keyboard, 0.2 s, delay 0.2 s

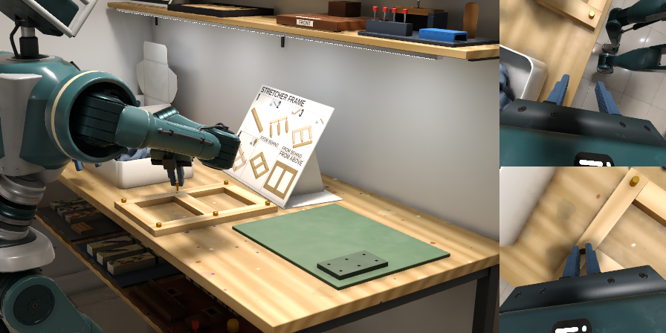R -196 592 1904, 7 91 41, 99 0 -17, 12. L -447 556 1936, 29 91 -30, -73 0 -69, 50. Base. Camera 1445, 0 28 96, 100 -1 0

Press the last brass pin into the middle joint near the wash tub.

R> f5 x11
